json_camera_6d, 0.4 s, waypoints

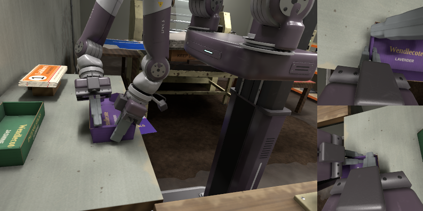R -167 45 575, 20 94 -26, -94 11 -32, 0. L -121 84 600, -50 83 25, -27 -42 87, 11. Base. Camera 357, 11 -91 -41
{"right": {"position": [-0.167, 0.045, 0.575], "rotation": [0.272, -0.311, -0.911, -0.942, 0.107, -0.318], "gripper": 0.000}, "left": {"position": [-0.121, 0.084, 0.600], "rotation": [-0.823, -0.369, -0.432, -0.266, -0.422, 0.867], "gripper": 0.011}, "base": [0.000, 0.000, 0.000]}

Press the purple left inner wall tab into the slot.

{"right": {"position": [-0.167, 0.049, 0.577], "rotation": [0.272, -0.313, -0.910, -0.942, 0.108, -0.318], "gripper": 0.000}, "left": {"position": [-0.121, 0.087, 0.602], "rotation": [-0.826, -0.373, -0.423, -0.259, -0.417, 0.871], "gripper": 0.008}, "base": [0.000, 0.000, 0.000]}
